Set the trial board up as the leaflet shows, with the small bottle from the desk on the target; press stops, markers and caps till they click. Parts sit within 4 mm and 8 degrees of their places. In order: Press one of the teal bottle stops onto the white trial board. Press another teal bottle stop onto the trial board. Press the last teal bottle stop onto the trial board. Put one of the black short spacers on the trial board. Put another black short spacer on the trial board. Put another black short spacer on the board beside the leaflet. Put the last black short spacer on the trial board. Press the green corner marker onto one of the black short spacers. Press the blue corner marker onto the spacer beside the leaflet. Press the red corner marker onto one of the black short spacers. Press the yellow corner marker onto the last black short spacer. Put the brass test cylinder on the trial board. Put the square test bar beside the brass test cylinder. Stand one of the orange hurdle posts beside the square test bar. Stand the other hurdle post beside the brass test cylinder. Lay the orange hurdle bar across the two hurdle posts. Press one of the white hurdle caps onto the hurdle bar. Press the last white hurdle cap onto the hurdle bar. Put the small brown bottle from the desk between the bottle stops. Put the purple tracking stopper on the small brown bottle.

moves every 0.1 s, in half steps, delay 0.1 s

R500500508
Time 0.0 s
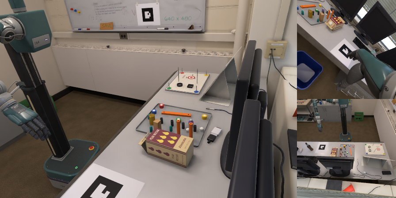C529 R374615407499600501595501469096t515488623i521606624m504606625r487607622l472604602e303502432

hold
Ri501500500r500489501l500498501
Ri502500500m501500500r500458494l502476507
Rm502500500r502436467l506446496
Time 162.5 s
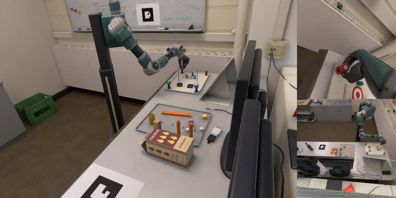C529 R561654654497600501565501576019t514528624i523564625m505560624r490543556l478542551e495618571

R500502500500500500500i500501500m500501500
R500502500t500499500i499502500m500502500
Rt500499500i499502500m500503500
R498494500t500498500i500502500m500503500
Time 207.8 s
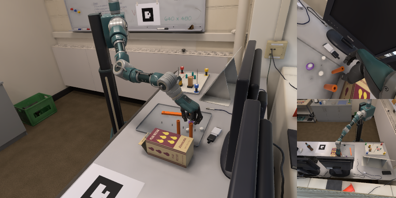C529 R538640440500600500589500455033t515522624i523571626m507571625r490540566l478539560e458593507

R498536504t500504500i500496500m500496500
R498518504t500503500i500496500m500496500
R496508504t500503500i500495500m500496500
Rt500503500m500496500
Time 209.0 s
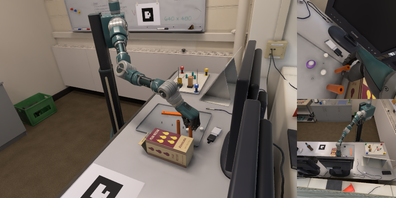C529 R539650440500600500589500455013t515530624i524559626m507557625r490540566l478539560e460595509

Rm499497499l501501497
Ri499495498r500500497l501500497
Rr500500497
Rl500500498
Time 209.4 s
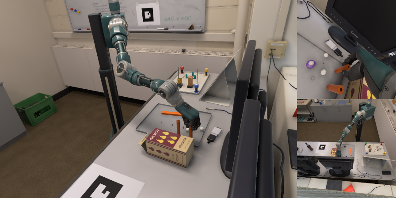C529 R539650440500600500589500455011t515532624i524558626m506558625r490540563l479540557e460595509

R498484502r500500497l500500498
R498458504
R502432512r500501497l500501498
R505418530500496500500
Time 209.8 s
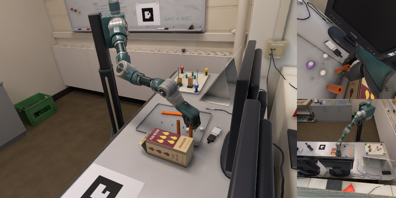C529 R539647440500600500589500455011t515532624i524558626m506558625r490540559l479540554e459595509

R512424556500490500500
R521444587500484500500t500509497i499494498r500501499l500501498
R528466609500482500500t501510497m500496498r500501499
R530476617502480500500t501511497i499493498
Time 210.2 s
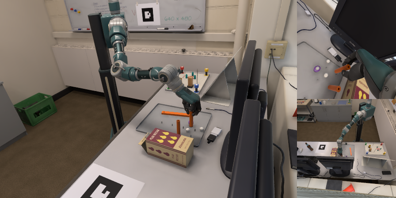C529 R541633450500600499592500460011t515532624i524558626m506558625r490541558l478541552e454595508

R532478619502480500500r499501499
R532478619502480500500
R532478619502480500500
R530478619502480500500
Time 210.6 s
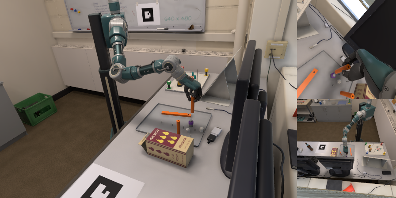C529 R547628473500600499596500472010t514533624i524557626m506558625r490542556l478541551e451599511

R532478619500480500500
R532478619500480500500
R532478619502480500500
R532478619502480498500
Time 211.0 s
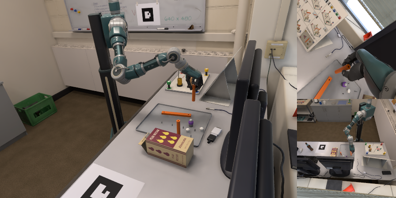C529 R553624496499600499599500486010t514533624i524557626m506558625r489543556l478541551e453601513

R530478617502480498500
R530478617502480500500
R530476617502480500500
R532476619500480500500
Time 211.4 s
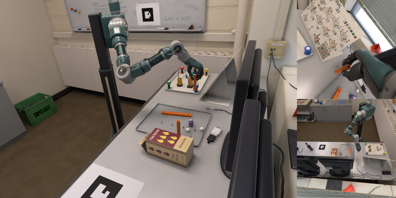C529 R560620520500600499600500499010t514533624i524557626m506558625r489543556l478541551e460602514

R532478619500480500500
R532478619502480500500
R530478617502480500500t503510497r500501499
R530476617502480500500
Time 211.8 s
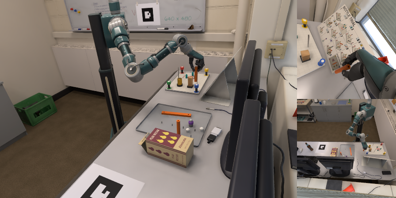C529 R566616543499600499599501513010t514533624i524557626m506558625r489543556l478541551e472603518

R530478617500480500500
R532478617500480498500
R532478617500480498500
R530478619502480500500t502509498
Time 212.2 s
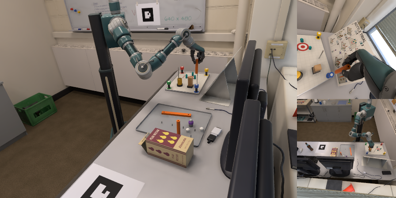C529 R572612563499600499597501525010t515533624i524557626m506558625r490543556l478541551e486603527

R528486611502482500500t502507498i498494498m500497499
R525500597500484500500
R517518571500488500500
R508530542
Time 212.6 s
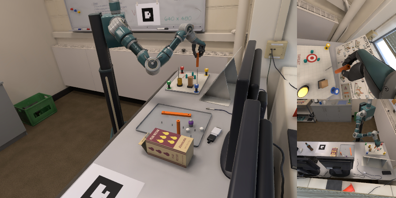C529 R579609588499600499592501539010t515532624i523557626m506558625r490543556l478541551e498603539

R501530518
R498518506500498498500
hold
hold
